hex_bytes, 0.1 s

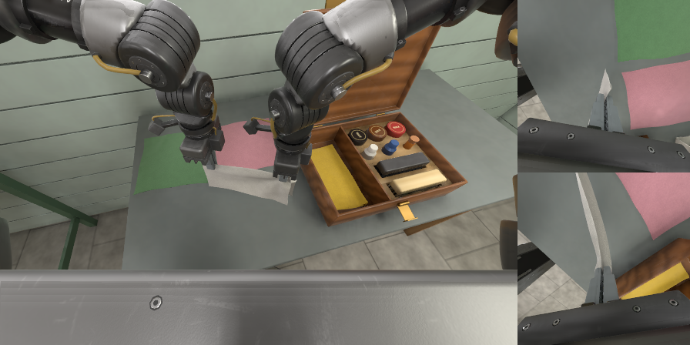R 62 413 256, 0 100 0, 20 0 98, 2. L -123 413 293, 0 100 -1, 19 1 98, 2. Base. Head 0 57. Camera 585, 0 84 54, 100 0 0

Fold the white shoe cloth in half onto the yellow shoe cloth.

8657F27D88027FE8A1FC58648667D28097F48A1FB8800800800800800
